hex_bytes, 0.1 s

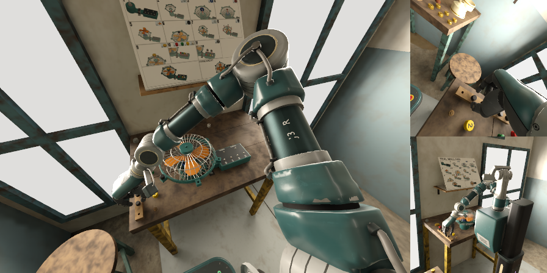R -239 460 202, 0 100 0, -93 0 -36, 14, tips 15 26 125, 15 66 126, 6 44 75, -10 41 66, -21 39 60. Base. Head -21 43. Camera 499, -1 66 75, 100 2 0

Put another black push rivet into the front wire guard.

80380B81A7EF7F8804F698008008008007E9801800800800800800800800800800800800800800800
